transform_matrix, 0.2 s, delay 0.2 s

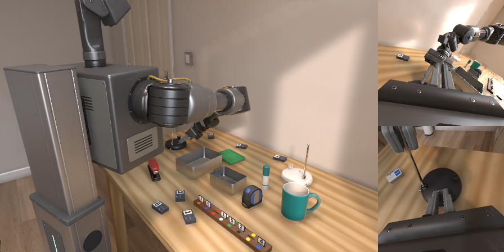R 570 92 39, -17 73 -66, 97 22 0, 13. L 541 130 140, 43 -90 -5, -88 -43 22, 6. Base. Camera -417 -678 566, 76 56 -34, 58 -81 -3
right matrix: -0.148 0.974 -0.169 0.570 0.646 0.225 0.730 0.092 0.749 -0.001 -0.662 0.039; gripper: 0.013
left matrix: 0.221 -0.875 0.430 0.541 0.050 -0.431 -0.901 0.130 0.974 0.221 -0.051 0.140; gripper: 0.006
base: 0.000 0.000 0.000

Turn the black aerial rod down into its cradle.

right matrix: -0.146 0.974 -0.171 0.570 0.651 0.225 0.725 0.092 0.745 -0.005 -0.667 0.036
left matrix: 0.437 -0.682 0.586 0.564 0.099 -0.612 -0.785 0.135 0.894 0.401 -0.200 0.132; gripper: 0.007
